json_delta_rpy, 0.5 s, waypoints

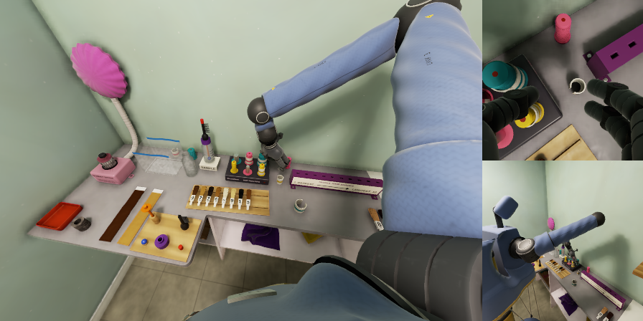R 637 -394 166, 19 -39 -90, -90 -44 0, 59, tips 0 -41 176, 15 40 178, -15 40 178. Head -19 44. Camera 134 -34 755, 68 -23 -70, -33 -95 0

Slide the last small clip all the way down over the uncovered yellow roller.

{"arm": {"position": {"x": -19.2, "y": -38.2, "z": -68.2}, "rotation": {"roll": 1.6, "pitch": 0.9, "yaw": -15.3}, "thumb": {"thumb_x": 0.0, "thumb_y": -0.1, "thumb_z": 0.0}, "index": {"index_x": 0.0, "index_y": 0.7, "index_z": -0.1}, "middle": {"middle_x": 0.0, "middle_y": 0.1, "middle_z": -0.1}}}
